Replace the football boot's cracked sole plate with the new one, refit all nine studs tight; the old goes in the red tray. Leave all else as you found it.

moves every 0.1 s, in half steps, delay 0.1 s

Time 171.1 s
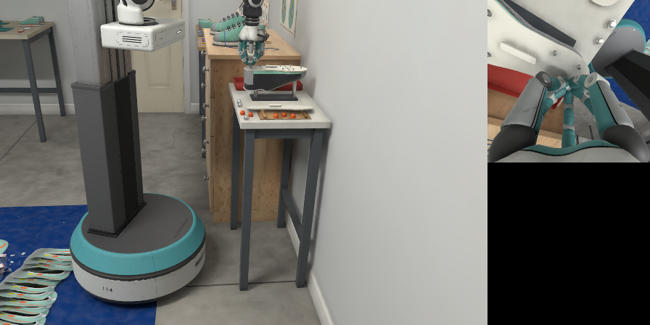C525 R510596705499600500405499532009t500487644i511496644m507510644r492510644l489496644e447454680

R496500498500586498500t500493502i508497503m506507502r495507503l491497503
R496502498500594500500i505499502m503504502l495498502
R496504498500574500500i502500501r499502501
R498508498500534500500
R498510498500508500500
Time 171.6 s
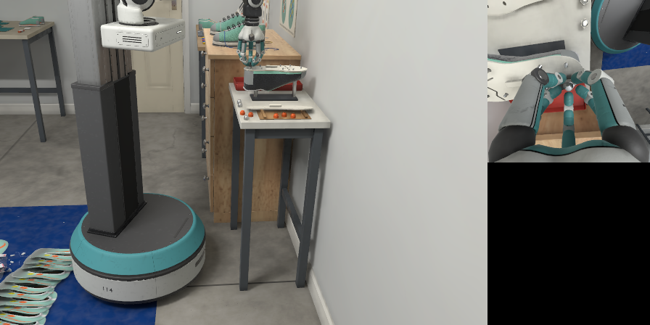C525 R510596704500600500447500585025t500479647i520494646m512517647r488517647l480493647e447454681

R498510498
Rt500504500i496501500m498497500r502497500l503501500
R496504500t500505500i495501500m497495500r503496500l505502500
R496506500t500505500i495501500m497495500r503496500
Rt500501499i499500499m498498498r501498498l501501499
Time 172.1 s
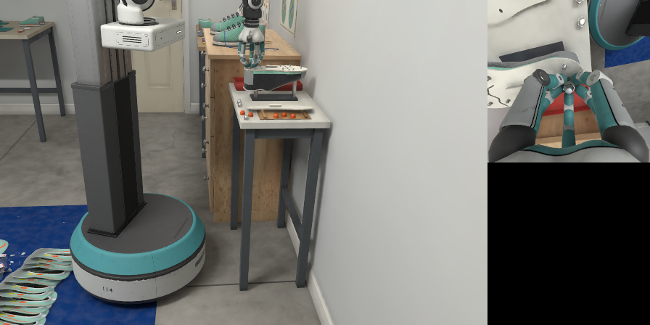C525 R510597704500600500450500587021t500482647i517494647m511515647r489515647l482494647e448455681

Rt500504497i494502496m495493494r504493495l506502496
Rt500508495i488504493m491488491r508488492l512504493
Rt500510495i486505492m490485490r510486491l514505492
hold
hold
